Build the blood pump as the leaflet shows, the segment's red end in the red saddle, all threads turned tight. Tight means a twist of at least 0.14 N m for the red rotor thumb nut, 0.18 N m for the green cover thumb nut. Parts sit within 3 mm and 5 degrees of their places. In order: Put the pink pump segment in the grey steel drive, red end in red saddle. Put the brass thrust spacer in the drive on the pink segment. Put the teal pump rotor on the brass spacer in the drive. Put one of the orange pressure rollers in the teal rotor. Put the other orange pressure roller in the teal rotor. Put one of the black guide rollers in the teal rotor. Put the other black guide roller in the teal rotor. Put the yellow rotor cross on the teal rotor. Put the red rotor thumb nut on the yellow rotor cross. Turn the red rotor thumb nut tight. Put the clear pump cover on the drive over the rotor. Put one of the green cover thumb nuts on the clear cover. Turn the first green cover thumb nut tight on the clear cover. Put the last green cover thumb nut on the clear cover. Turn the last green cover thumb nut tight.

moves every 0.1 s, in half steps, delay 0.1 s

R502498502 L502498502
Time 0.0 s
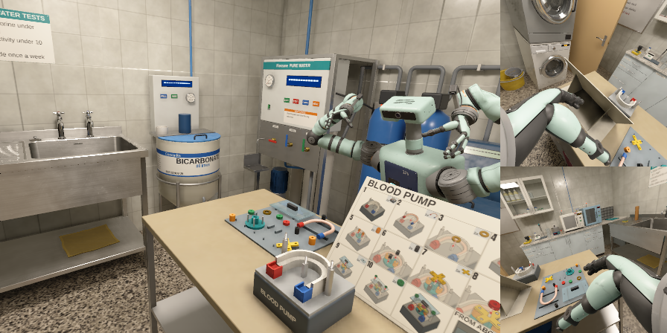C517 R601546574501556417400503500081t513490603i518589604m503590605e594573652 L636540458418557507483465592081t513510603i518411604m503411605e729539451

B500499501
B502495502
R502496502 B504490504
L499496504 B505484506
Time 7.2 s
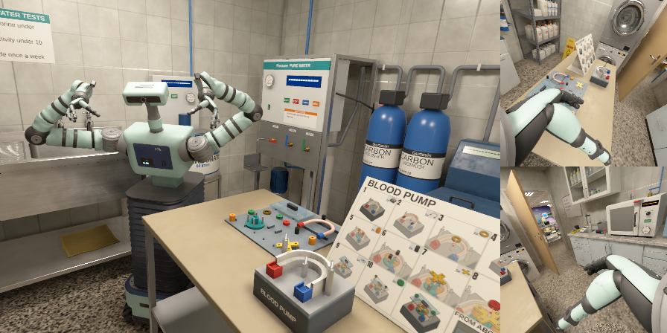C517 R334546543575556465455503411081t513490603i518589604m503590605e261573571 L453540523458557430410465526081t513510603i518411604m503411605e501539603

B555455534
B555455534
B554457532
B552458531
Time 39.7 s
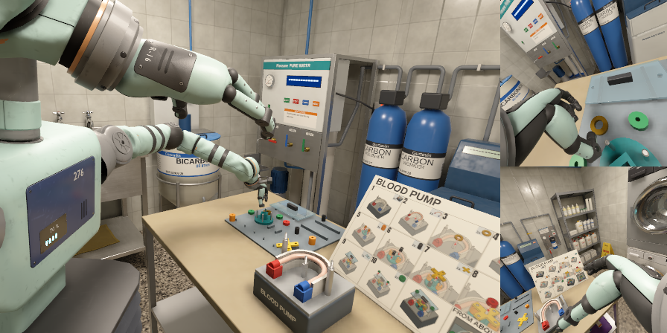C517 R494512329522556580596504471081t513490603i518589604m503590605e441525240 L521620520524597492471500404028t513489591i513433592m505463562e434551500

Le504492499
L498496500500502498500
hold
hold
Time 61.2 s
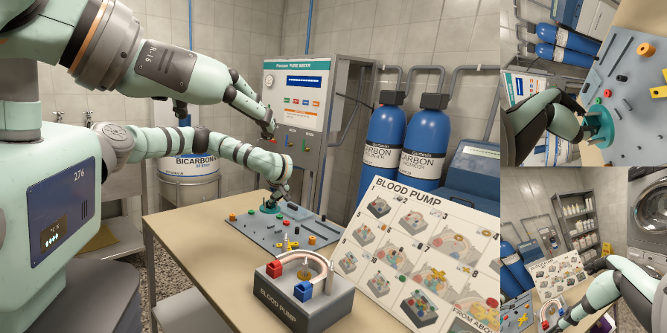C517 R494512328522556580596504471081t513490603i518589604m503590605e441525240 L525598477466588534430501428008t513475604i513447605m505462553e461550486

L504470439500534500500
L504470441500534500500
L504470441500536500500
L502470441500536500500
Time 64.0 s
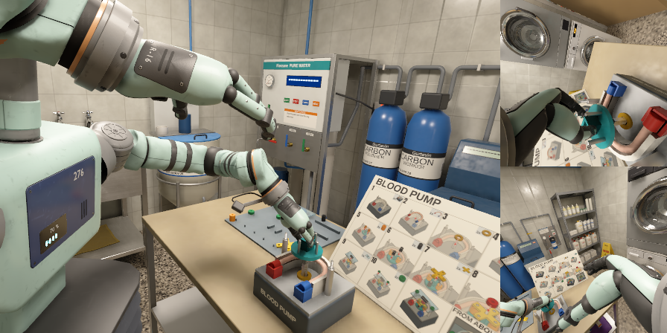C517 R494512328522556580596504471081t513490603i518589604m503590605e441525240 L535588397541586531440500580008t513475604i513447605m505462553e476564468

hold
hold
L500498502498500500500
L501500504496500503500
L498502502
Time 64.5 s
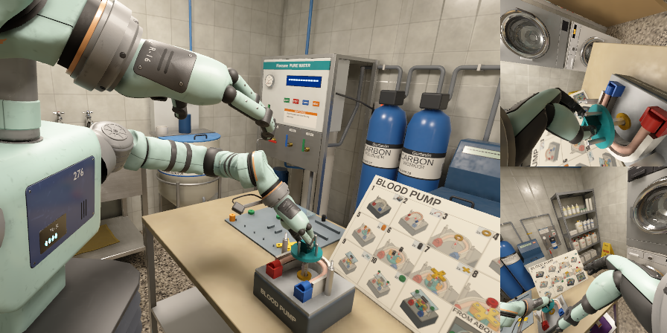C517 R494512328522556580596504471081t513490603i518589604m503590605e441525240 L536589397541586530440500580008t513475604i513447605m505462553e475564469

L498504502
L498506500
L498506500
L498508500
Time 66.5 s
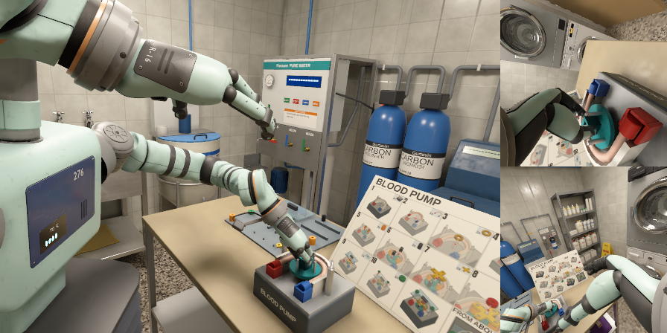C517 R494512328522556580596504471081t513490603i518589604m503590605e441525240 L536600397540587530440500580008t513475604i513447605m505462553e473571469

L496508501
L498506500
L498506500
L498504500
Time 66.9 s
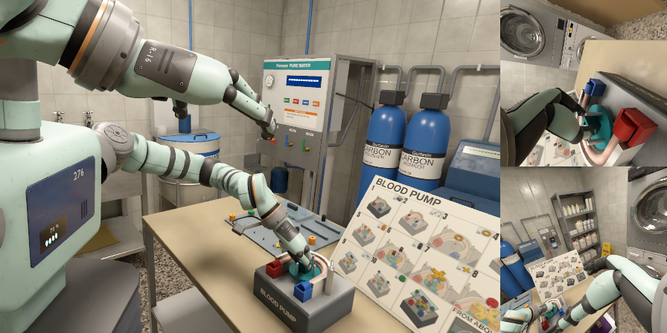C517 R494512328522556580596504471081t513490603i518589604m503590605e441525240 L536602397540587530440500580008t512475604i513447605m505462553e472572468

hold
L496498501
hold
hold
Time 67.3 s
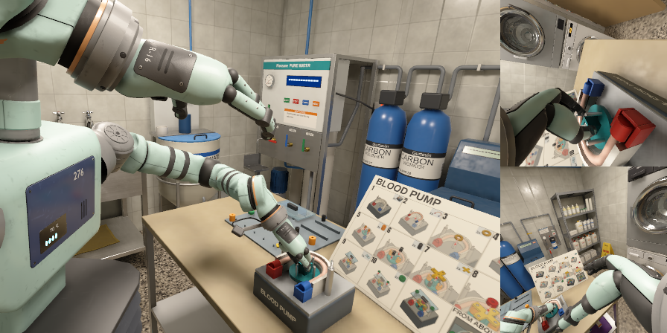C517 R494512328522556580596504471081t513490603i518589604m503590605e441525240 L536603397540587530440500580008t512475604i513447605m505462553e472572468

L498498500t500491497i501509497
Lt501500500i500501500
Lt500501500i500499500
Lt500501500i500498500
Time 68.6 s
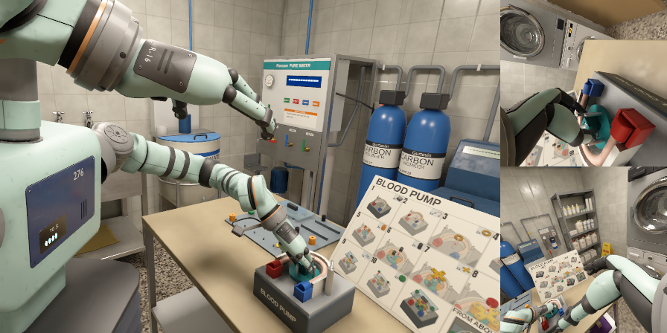C517 R494512328522556580596504471081t513490603i518589604m503590605e441525240 L535602397540587530440500580016t513481604i513440605m505464559e473571468

L492442497m500500502
L496436499
L498440500m500499501
L498450502
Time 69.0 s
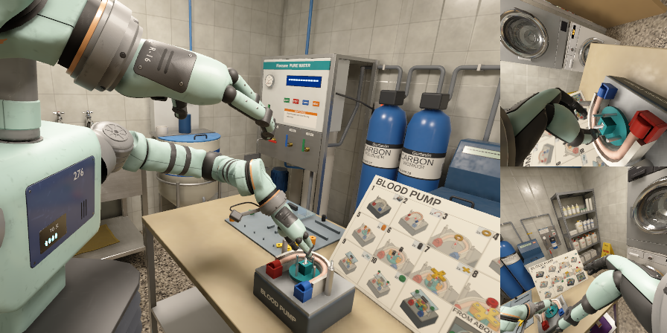C517 R494512328522556580596504471081t513490603i518589604m503590605e441525240 L534590396540587530440500580016t513481604i513440605m505464562e475564469

L498466500
L498482500
hold
hold
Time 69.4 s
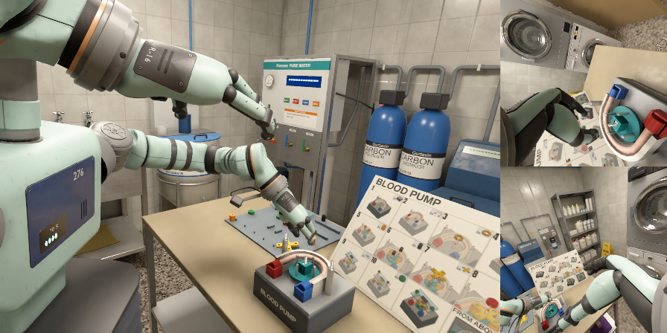C517 R494512328522556580596504471081t513490603i518589604m503590605e441525240 L534584396540587530440500580017t513481604i513440605m506463562e476561468

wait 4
L498498502
hold
hold
hold
Lt500502501i500498501m500500501
Lt500508502i501491502m499499510
Lt500517501i503482501m498489528
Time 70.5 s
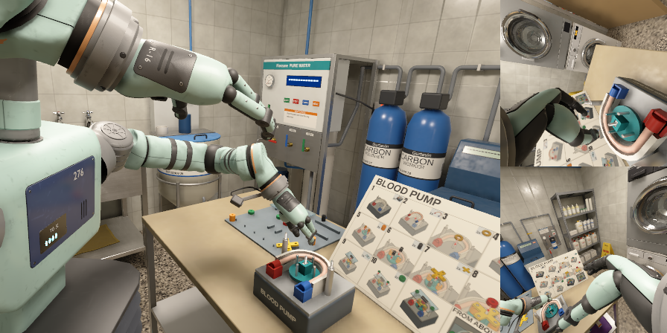C517 R494512328522556580596504471081t513490603i518589604m503590605e441525240 L534584396540587530440500580021t513484605i513437606m505464565e476561468

Lt500524499i505477499m498467539
Lt500522497i505482498m500451531
Li505488498m502461515
Lm502475502
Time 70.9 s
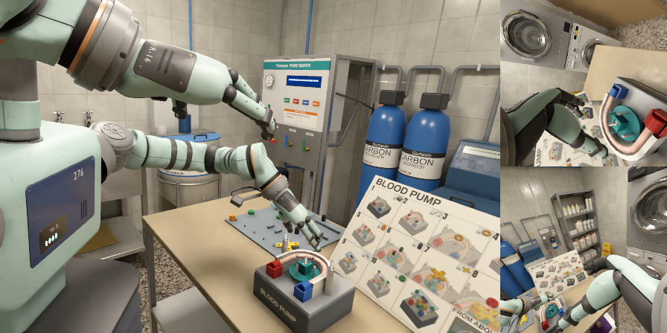C517 R494512328522556580596504471081t513490603i518589604m503590605e441525240 L534584396540587530440500580078t512508604i518413605m504421606e476561468

hold
Lm500495500
hold
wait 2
L503496520494498501500t500491502i500503501m500503500
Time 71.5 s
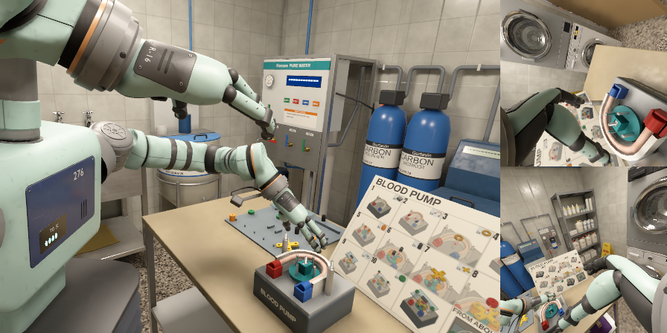C517 R494512328522556580596504471081t513490603i518589604m503590605e441525240 L534584396540587530440500580081t513510603i520413605m505410605e476561468

L510496541486496502500t500486502i500509501m500509500
L519496568478494503500t500484501i500511500m500512500
L526496589471492506500t500488500m500512500
L529496599467492506500t500490500i500504498m500512500
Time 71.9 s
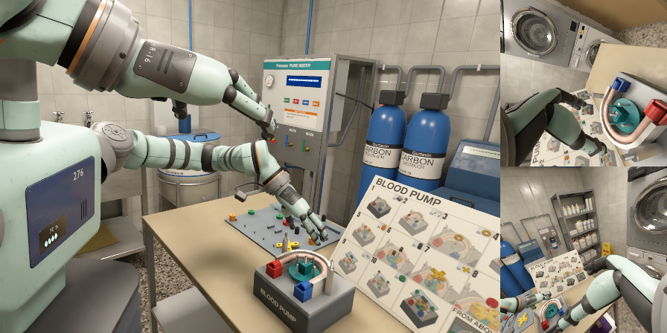C517 R494512328522556580596504471081t513490603i518589604m503590605e441525240 L538584407537591520437509577062t513496605i520424607m505420605e467562479

L532496603466492504500t500492500i500506499m500512500
L532498605464492505500t500492500i500511500m500512500
L530500601466490504500i500512500m500505500e455514528
L526508591470482500500t500496500i500505500m500505500
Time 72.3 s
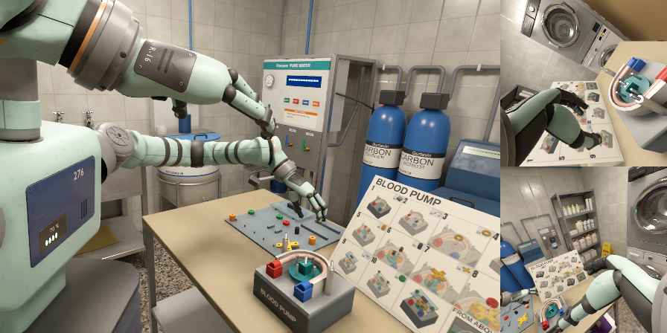C517 R494512328522556580596504471081t513490603i518589604m503590605e441525240 L545584429532595496432526569040t513486605i520432606m505435605e456563488

L523520580473476497500t500501500m500501500
L519528566479472495500t500496499i500502499m500504499
L515532554483468496500t500499500i500503500m500502500
L515536549486466500500t500496500m500502500
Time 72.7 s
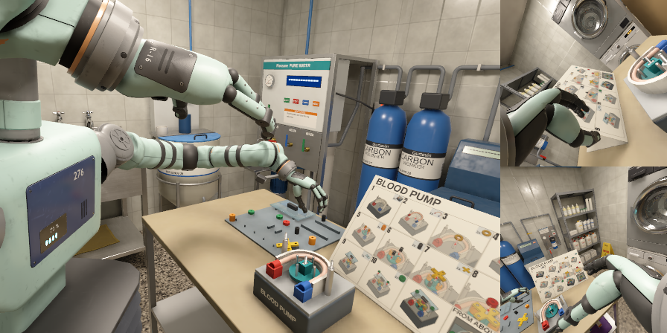C517 R494512329522556580596504471081t513490603i518589604m503590605e441525240 L550589445536592485422539549034t513483604i520437605m505438605e449569491

L514540547489468506500t501491499i500505500m500505499
L514542545492470515500t500501500i501500500m501500500
L514544543495474523500t500503500i500499500m500499500
L513540539496480527500
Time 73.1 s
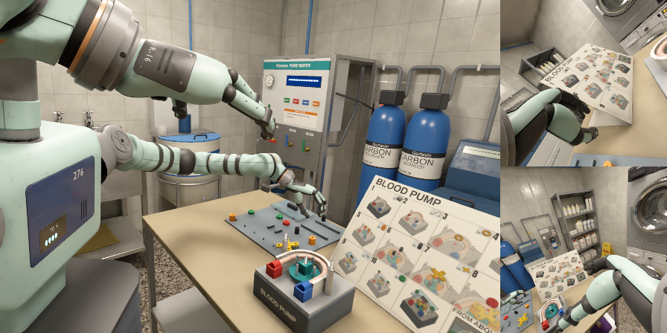C517 R494512328522556580596504471081t513490603i518589604m503590605e441525240 L554599456532594485410535525027t513480604i520440605m505440605e449571489

L515536534496484531500
L514536532496484533500
L512534529496486531500
L507524523497490525500
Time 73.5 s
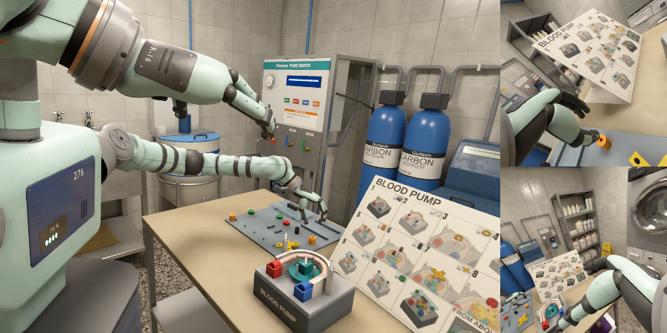C517 R494512329522556580596504471081t513490603i518589604m503590605e441525240 L556609464511598484402513512032t513483604i520438605m505439605e457570484

L504516516498492516500
L502510512499494510500
L501504506499496506500
L498500502501498504500
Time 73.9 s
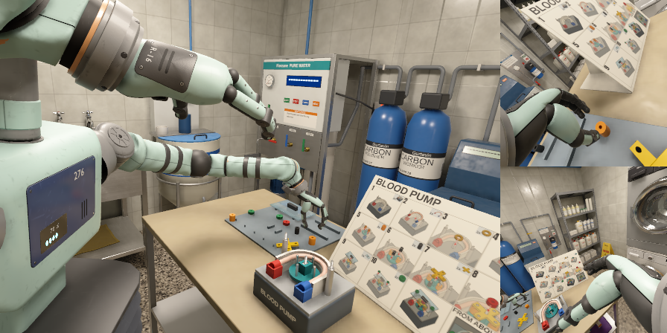C517 R494512328522556580596504471081t513490603i518589604m503590605e441525240 L557613467500598482400502507032t513483604i520438605m505439605e461570482

hold
hold
hold
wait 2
L500496498
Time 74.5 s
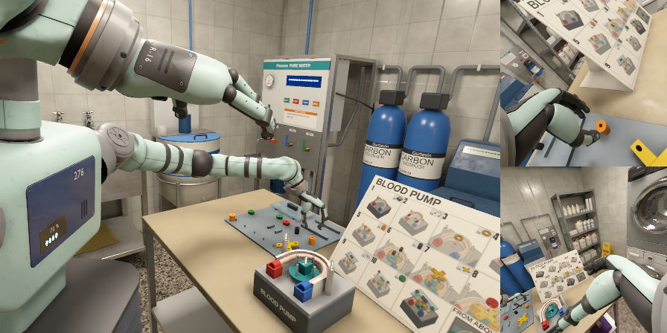C517 R494512328522556580596504471081t513490603i518589604m503590605e441525240 L557613468499598483400500506032t513483604i520438605m505439605e462569481

hold
hold
hold
L496510497
L495526495
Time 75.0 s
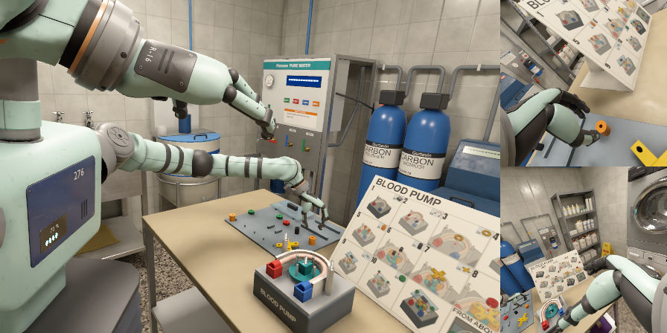C517 R494512328522556580596504471081t513490603i518589604m503590605e441525240 L558614467499598483400500506032t513483604i520438605m505439605e462570481

L497530492
L497528492
L497524494
L497518496
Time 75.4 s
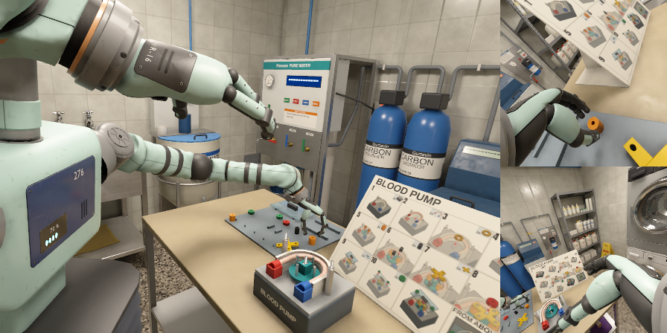C517 R494512328522556580596504471081t513490603i518589604m503590605e441525240 L557621466499598483400500506032t513483604i520438605m505439605e462573480

L498508498
L498500498
hold
Lt500497500i500503500m500502500
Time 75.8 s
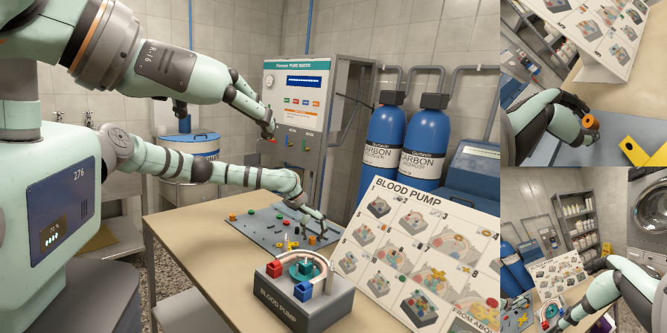C517 R494512328522556580596504471081t513490603i518589604m503590605e441525240 L557623466499598483400500506032t513483604i520439605m505439605e462574479

Lt500495500i500505500m500505500
Li500505500
Lt500496500i500505500m500505500
Lt500496500i500505500m500505500
Li500505500m500505500
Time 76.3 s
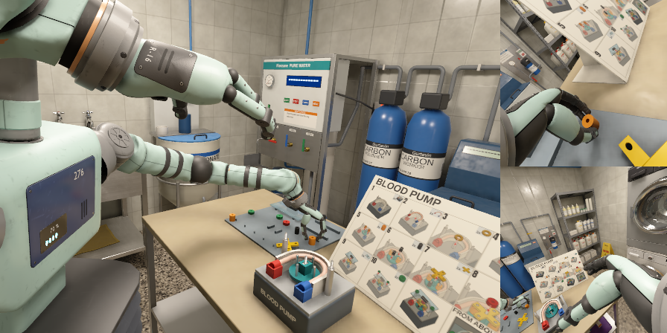C517 R494512328522556580596504471081t513490603i518589604m503590605e441525240 L557623466499598483400500506021t513478604i520445605m505444605e462574479

Lt500496500i500505500m500505500
Lt499500500i500501500m501500500
Lt500493498i500503499m500502499
Lt501487496i499505498m500505497
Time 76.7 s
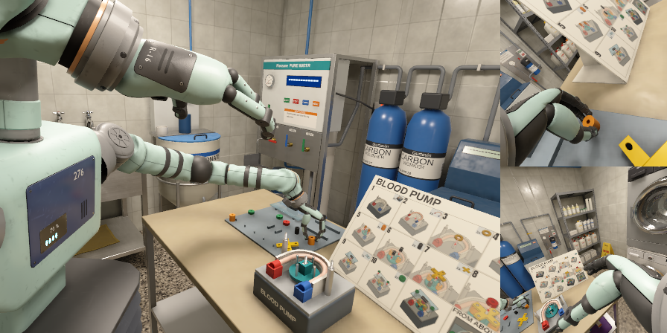C517 R494512328522556580596504471081t513490603i518589604m503590605e441525240 L557623466499598483400500506018t513477605i520448606m506447606e462574479

Lt502483495i499507498m499507497
Li499507498
Li499508497m500508497
hold
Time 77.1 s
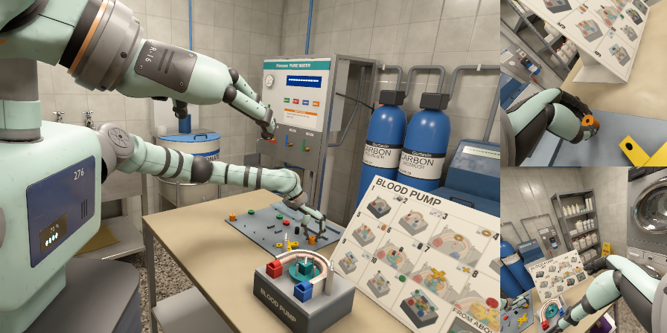C517 R494512328522556580596504471081t513490603i518589604m503590605e441525240 L557623466499598483400500506014t513474604i520448606m505447605e462574479

Lm500508497
L498494500
L498478500
L498460498
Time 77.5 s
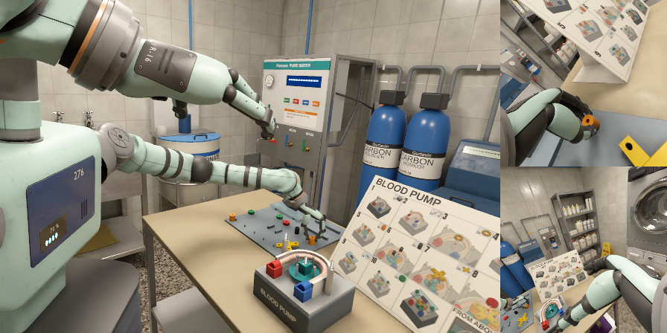C517 R494512328522556580596504471081t513490603i518589604m503590605e441525240 L557622466499598483400500506014t513475604i521448605m505448605e462573480

L494438489500496500500
L493420477500488500500
L488414459502476500500
L484412444502468500500
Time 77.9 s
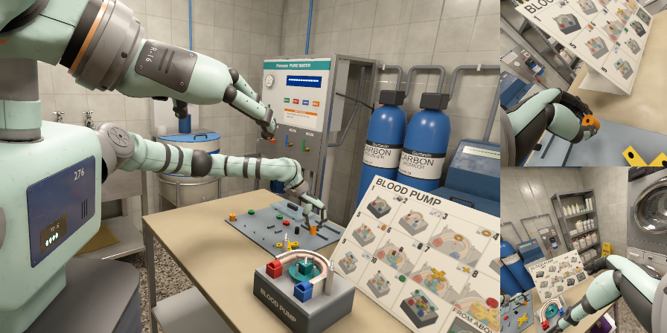C517 R494512329522556580596504471081t513490603i518589604m503590605e441525240 L557608462500599483400500499014t513475604i521448605m505448605e461566484

L483412436502464500500
L483414432500464500500
L482424426500464500500
L479436416500466500500
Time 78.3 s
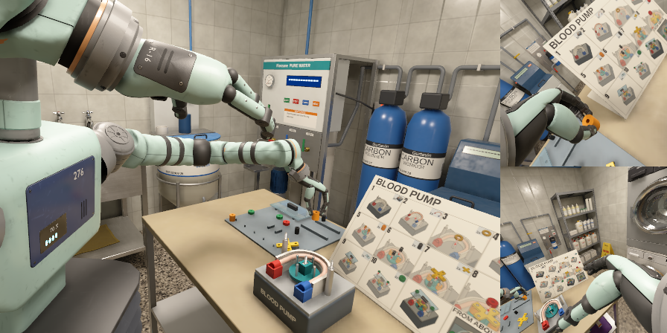C517 R494512328522556580596504471081t513490603i518589604m503590605e441525240 L553590448505599485404501472014t513475604i521448605m505448605e465558483

L477452406500468500500
L477470400500470502500
L476484396500472502500
L474494397502476500500
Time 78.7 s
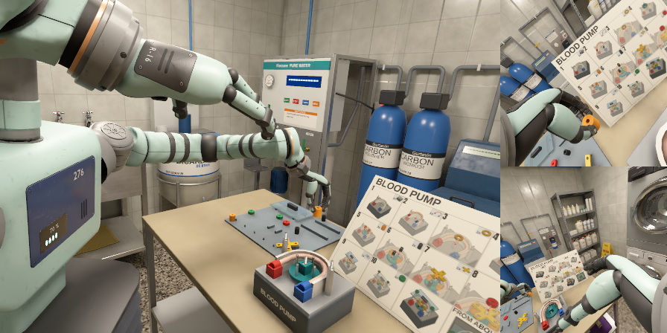C517 R494512328522556580596504471081t513490603i518589604m503590605e441525240 L549581427508599488413501450014t513475604i521448605m505448605e475554472

L474498397502476500500
L474500399500476500500
L477506406500478500500
L479514418500482500500t503485495
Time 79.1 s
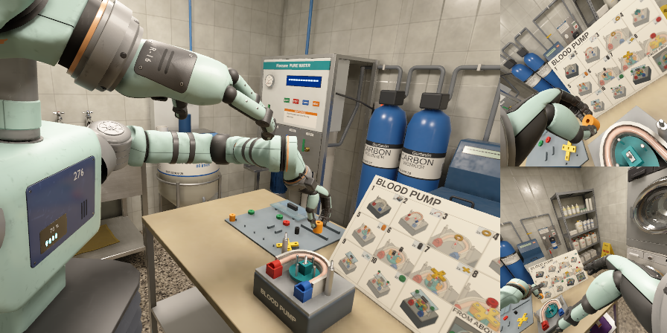C517 R494512328522556580596504471081t513490603i518589604m503590605e441525240 L544582404510599491424502436014t513475604i521448605m505448605e486550455

L485528446500488500500
L491540475498494500500
L495542493
L498534502
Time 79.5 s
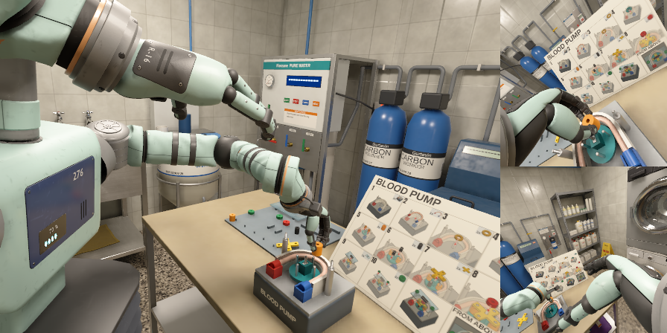C517 R494512328522556580596504471081t513490603i518589604m503590605e441525240 L542589393511599492429502430014t514475604i521448605m505448605e488553448

L498518502
L496504501
hold
hold
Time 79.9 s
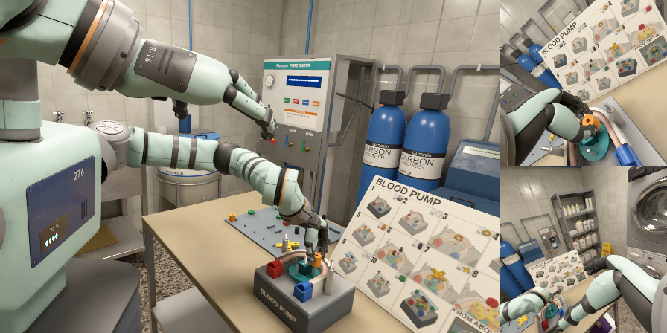C517 R494512328522556580596504471081t513490603i518589604m503590605e441525240 L541593393511599491429502430014t514475604i521448605m505448605e488554448

L498496502500498500500
hold
L498498502502500500500
L498500502504500501500
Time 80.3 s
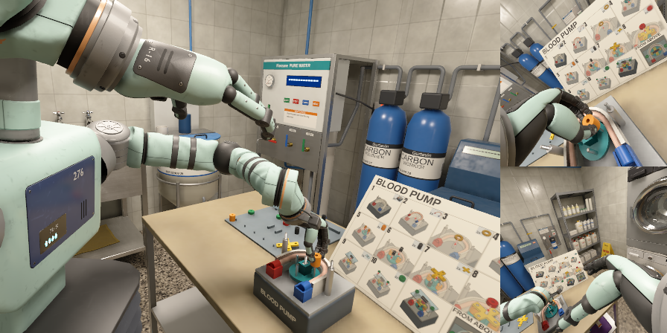C517 R494512328522556580596504471081t513490603i518589604m503590605e441525240 L542593393511599492429502429014t514475604i521448605m505448605e488554448

L499502504506500501500
L498504502
L498506500
L496506503
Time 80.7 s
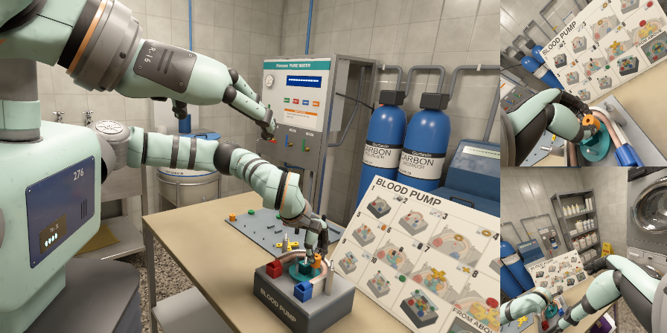C517 R494512328522556580596504471081t513490603i518589604m503590605e441525240 L542595393510599495429504429014t514475604i521448605m505448605e488555447

L496506503
L498506502t500485495i497509497
L498508502
L496508503
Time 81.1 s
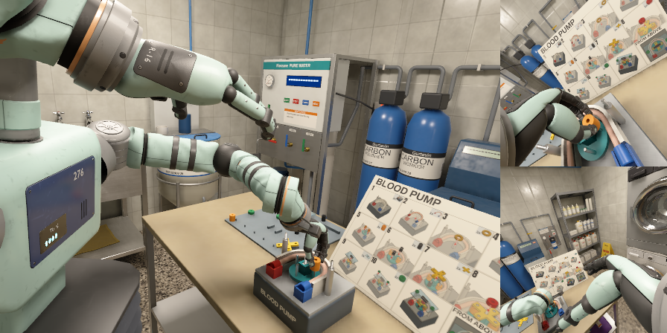C517 R494512328522556580596504471081t513490603i518589604m503590605e441525240 L542597393510599495429504429014t514475604i520448605m505448605e488556447

L496508503
L496506503
L496506503
L496508503
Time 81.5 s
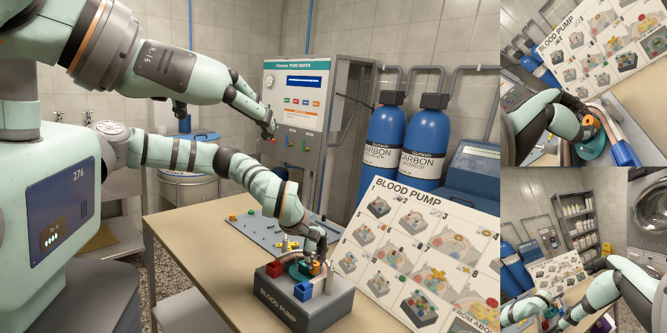C517 R494512328522556580596504471081t513490603i518589604m503590605e441525240 L542599394510599495429504429014t513475604i519448605m505448605e487557447

L498508502
L498506502
L498506502
L496508503
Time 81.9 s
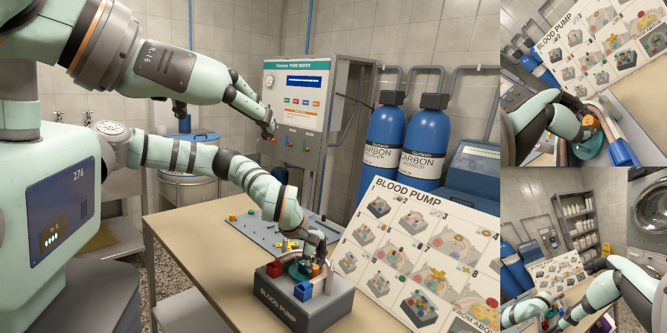C517 R494512328522556580596504471081t513490603i518589604m503590605e441525240 L542601394510599495429504429014t513475604i519448605m505448605e487559447

L496506503
hold
hold
Lt500489497i499507498m500506498
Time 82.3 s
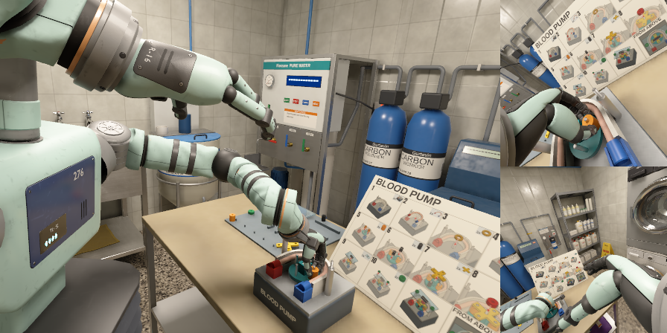C517 R494512328522556580596504471081t513490603i518589604m503590605e441525240 L541603394510599495429504429014t513475604i519448605m505448605e487559447

Lt500496499i500502499m500502499
Lt500501500i500499500m500499500
Lt500501500i500499500m500499500
Lt500502500i500498500m500498500
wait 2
Lm500499500
L498494500
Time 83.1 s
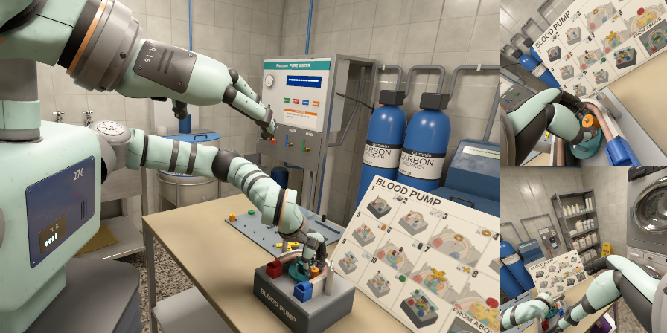C517 R494512328522556580596504471081t513490603i518589604m503590605e441525240 L541603394510599495429504429020t513478604i520445605m505445605e487559447

L498476500
L496456503i500499500m500499500
L495434505
L493418509498500498500t500502500i500497500m500497500e504460512
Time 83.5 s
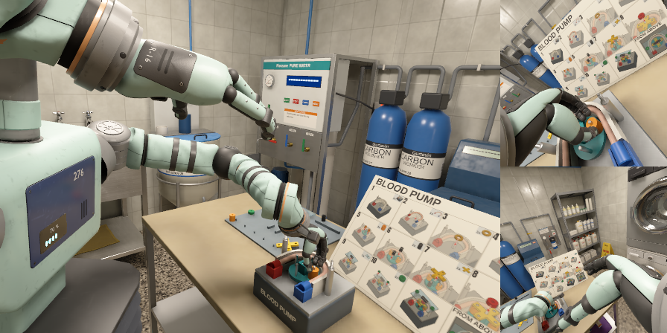C517 R494512328522556580596504471081t513490603i518589604m503590605e441525240 L541596394510599495429504429021t513478604i520445605m505444605e488554447

L479430537495498493500t499505500i500494500m500494500
L465452569492498487500
L455474589490498485500
L450494597488498485500t500502500
